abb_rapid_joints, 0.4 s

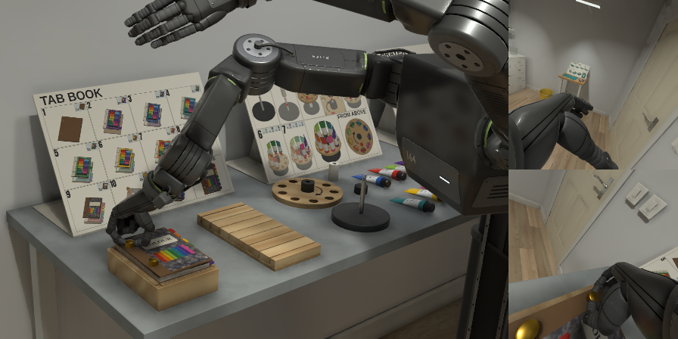R joints 98 17 -121 76 -115 69 -76, 642 -119 61, 0 0 -100, 83 -55 0, 4, tips 13 27 90, 15 50 92, 6 37 53, -8 33 49, -18 33 44. L joints 135 25 -105 89 -110 69 -38, 627 47 490, 66 -54 -53, -63 -77 0, 81, tips 13 10 103, 18 -89 104, 3 -90 105, -11 -90 102, -24 -88 86. Torso joints 707. Base. Camera 791 1031 643, -29 -89 -35, -95 30 4
T_ROB_R: MoveAbsJ [98.3,16.9,-120.6,76.4,-114.9,68.7,-76.0], vmax, fine, tool0;
T_ROB_R: g_MoveTo 3.7;
T_ROB_R: Set_thumb [13.1,27.1,90.3];
T_ROB_R: Set_index [15.4,50.1,91.7];
T_ROB_R: Set_middle [5.7,36.7,53.4];
T_ROB_R: Set_ring [-8.0,33.2,49.2];
T_ROB_R: Set_little [-17.9,33.4,43.9];
T_ROB_L: MoveAbsJ [134.7,24.6,-105.4,89.0,-110.4,68.7,-38.3], vmax, fine, tool0;
T_ROB_L: g_MoveTo 80.6;
T_ROB_L: Set_thumb [12.7,10.3,103.3];
T_ROB_L: Set_index [17.7,-89.0,104.3];
T_ROB_L: Set_middle [3.3,-89.5,105.3];
T_ROB_L: Set_ring [-10.5,-90.1,102.1];
T_ROB_L: Set_little [-23.6,-87.9,85.7];
Set_torso [706.7];
Set_base [0.0,0.0,0.0];

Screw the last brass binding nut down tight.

T_ROB_R: MoveAbsJ [99.5,25.0,-121.4,83.1,-118.4,50.2,-99.3], vmax, fine, tool0;
T_ROB_R: g_MoveTo 7.3;
T_ROB_R: Set_thumb [13.7,23.9,90.1];
T_ROB_R: Set_index [15.3,52.7,91.9];
T_ROB_R: Set_middle [5.7,36.6,54.4];
T_ROB_R: Set_ring [-8.0,33.2,50.2];
T_ROB_R: Set_little [-17.9,33.4,44.9];
Set_base [0.0,0.1,0.0];
